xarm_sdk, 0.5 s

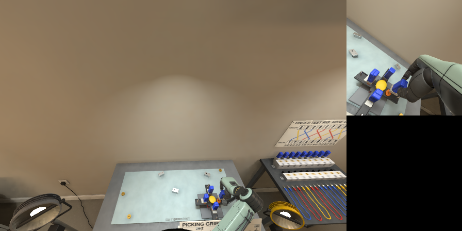R 476 -283 225, 0 1 -100, 99 10 0, 11, tips 20 34 148, 22 73 150, 8 54 76, -13 52 68. Base. Camera 117 5 1070, 80 5 -60, 7 -100 0
arm.set_servo_cartesian([475.5, -282.9, 224.6, -179.8, -0.4, 95.8])
arm.set_gripper_position(78)
arm.move_thumb(19.5, 34.2, 148.3)
arm.move_index(21.8, 73.5, 150.3)
arm.move_middle(8.4, 54.4, 75.7)
arm.move_ring(-13.4, 52.0, 67.5)
base.move(0.0, 0.0, 0.0)

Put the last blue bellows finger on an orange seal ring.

arm.set_servo_cartesian([475.2, -282.5, 193.3, -179.7, 0.0, 95.5])
arm.set_gripper_position(0)
arm.move_thumb(21.5, 51.6, 143.5)
arm.move_index(24.5, 55.4, 144.2)
arm.move_middle(8.3, 54.0, 75.9)
arm.move_ring(-13.4, 52.1, 67.6)
base.move(0.1, 0.0, 0.0)
